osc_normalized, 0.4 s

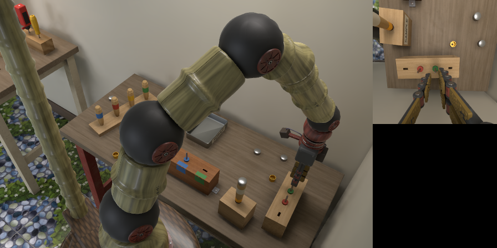R 568 -110 962, -1 1 -100, 95 32 -1, 18. Camera -124 -368 1871, 46 53 -72, 76 -65 1

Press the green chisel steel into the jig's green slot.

[0.006, -0.008, -0.002, 0.000, 0.000, -0.007, 0.73]
